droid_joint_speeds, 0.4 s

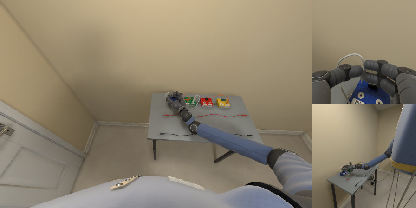R joints 27 40 -72 99 33 -21 133, 837 -95 115, 92 34 -17, 35 -94 -2, 1, tips 0 -14 160, 15 9 160, -15 11 162. Torso joints 875. Base. Camera 130 -2 903, 60 4 -80, 6 -100 0

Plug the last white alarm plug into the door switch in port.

[-0.03, -0.04, -0.01, -0.07, 0.08, 0.03, -0.03, 1.00, 0.000, -0.003, 0.004, 0.000, 0.002, 0.003, 0.000, 0.001, 0.001, 0.001, 0.000, 0.000, 0.000]
